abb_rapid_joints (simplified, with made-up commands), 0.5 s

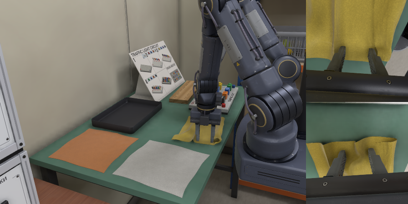R joints -19 37 -10 129 -37 23 127, 339 -147 13, 0 0 -100, -99 -15 0, 44. L joints -40 44 -9 128 -30 22 -18, 298 39 14, 0 0 -100, -99 -16 0, 44. Torso joints 495. Base. Camera 35 970 550, 43 -83 -37, -89 -45 -4
T_ROB_R: MoveAbsJ [-19.1,36.6,-10.5,128.6,-37.0,23.2,126.6], v10, fine, tool0;
T_ROB_R: g_MoveTo 43.6;
T_ROB_L: MoveAbsJ [-40.0,44.1,-8.6,127.9,-30.4,22.0,-18.2], v10, fine, tool0;
T_ROB_L: g_MoveTo 44.0;
Set_torso [495.4];
Set_base [0.0,0.0,0.0];

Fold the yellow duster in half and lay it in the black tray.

T_ROB_R: MoveAbsJ [-19.0,37.0,-10.5,128.5,-37.1,22.7,126.7], v10, fine, tool0;
T_ROB_L: MoveAbsJ [-40.2,43.2,-8.0,128.4,-29.9,22.7,-18.1], v10, fine, tool0;
T_ROB_L: g_MoveTo 44.4;
Set_base [0.0,0.1,0.0];
